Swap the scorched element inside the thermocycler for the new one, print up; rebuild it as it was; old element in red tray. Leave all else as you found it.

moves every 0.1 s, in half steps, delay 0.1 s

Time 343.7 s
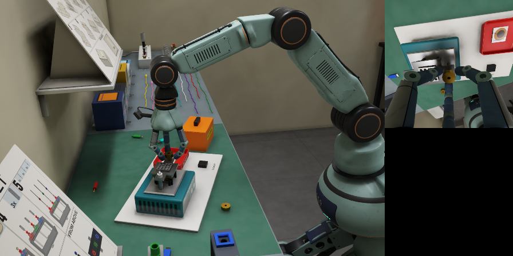C524 R478630492500600500570500571031t500476647i520511647m480511646e561544505

R500502500500392500500
R500500500502392500500
R500498500502388500500
R500500500500390500500
R500500500500390498500
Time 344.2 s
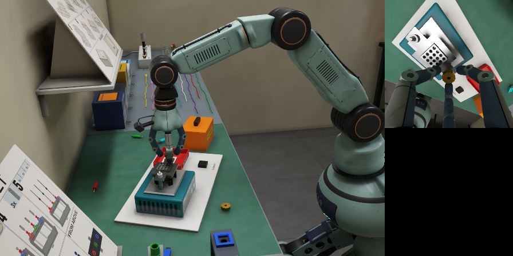C524 R478630491500600501476499597036t500474647i522513647m477513647e561544505

R500500500500390498500
R500500500500392500500
R500500500500390500500
R500500500502390500500
R500500500502390500500
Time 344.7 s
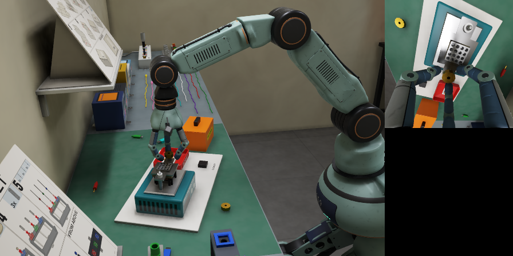C524 R478630492500600500404500528036t500474647i523513647m477513647e561544505

R500500500500394498500
R500500500500390498500
R500500500500392500500
R500500500502390500500
R500500500502392500500
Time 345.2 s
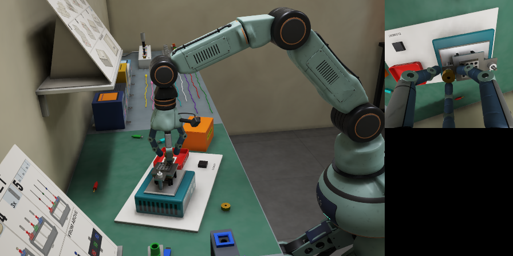C524 R478630492500600500428500431036t500474647i523513647m477513647e561544505

R500500500500390498500
R500500500500390498500
R500500500502392500500
R500500500502392500500
R500500500500392500500
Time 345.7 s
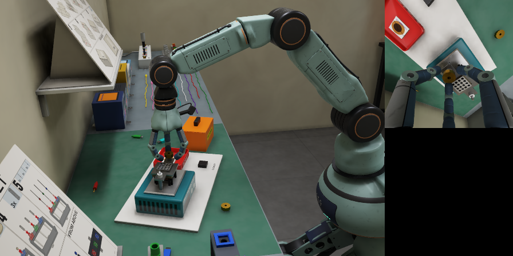C524 R478630492500600500523500403036t500474647i523513647m477513647e561544505

R500500500500392500500t500505500i495498500m505497500
R500500500500390500500m509495500
R500500500502400500500t500505500m504498500
R500500500502436500500t500505500i495497500m505497500
Rt500505500i496497500m501500500
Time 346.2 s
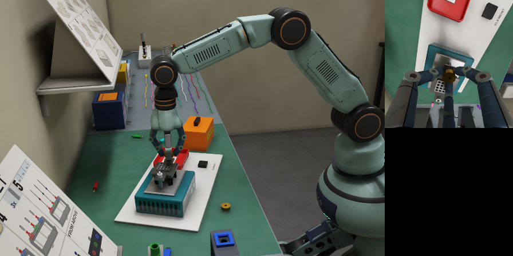C524 R478630492500600500594500467026t500479647i518511647m482510647e561544505

Rt500502499i496497498m505497498
Rt500506497i492495495m510495495
R500500500500508500500t500508495i488492493m514493493
R500500500500544500500
R500500500498586500500t500508496
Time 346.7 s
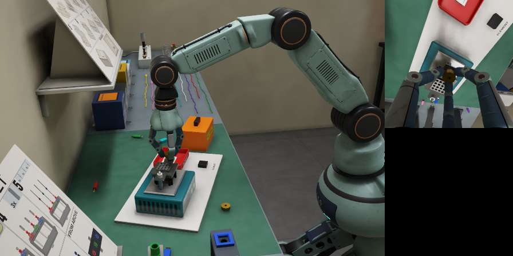C524 R478630491500600501597500475022t500481646i517510646m483509646e561544505

R500498500498606500500t500509496i487494493m512492493
R500498502500608500500i485495493m512491493
R500498502500606500500
R500498500500606502500
R500498500500608502500
